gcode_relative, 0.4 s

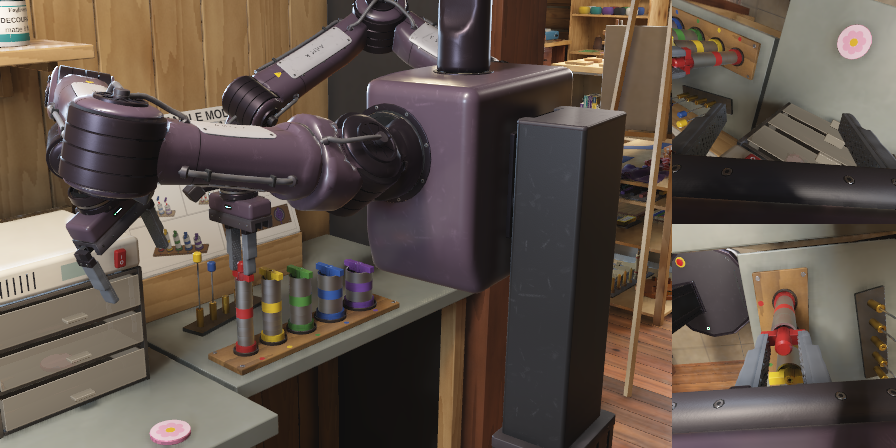R 440 56 173, -1 0 -100, 100 -10 -1, 27. L 424 289 239, 2 -41 -91, -13 90 -41, 110. Base. Camera -532 1008 654, 60 -75 -29, -78 -63 -1

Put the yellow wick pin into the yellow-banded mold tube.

T1 G91 G1 X7.7 Y-1.7 Z26.2 A1.3 B-0.1 C2.5 S33.5
